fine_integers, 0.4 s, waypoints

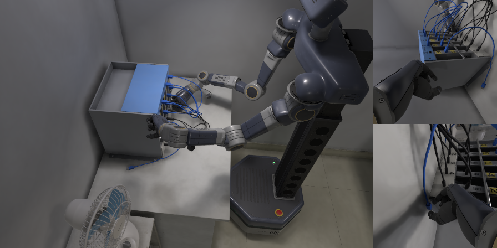R 611 -200 26, 71 -19 -67, 29 96 4, 10, tips 15 29 124, 15 65 125, 6 44 74, -10 42 68, -22 39 59. L 636 244 310, 72 -4 -69, 1 100 -5, 9, tips 15 -30 124, 15 -64 125, 7 -43 74, -10 -40 66, -22 -39 59. Base. Camera 391 948 1234, 8 -63 -77, -99 -11 -2
61065,-19966,2601,3546,22846,-1053,1050,1507,2854,12409,1530,6454,12548,637,4355,7435,-983,4154,6793,-2151,3870,5943,63578,24398,31018,-127,23323,-671,864,1533,-3008,12429,1525,-6399,12542,656,-4345,7427,-960,-3994,6591,-2158,-3867,5928,0,0,0

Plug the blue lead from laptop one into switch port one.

61860,-20257,1151,3864,23170,-1323,362,1507,3255,12409,1609,5932,12578,630,4351,7414,-1044,4018,6694,-2150,3921,5927,63953,24303,30821,-123,23358,-660,881,1581,-3001,12432,1510,-6383,12536,651,-4351,7444,-964,-3989,6575,-2133,-3873,5914,-2,-6,-5
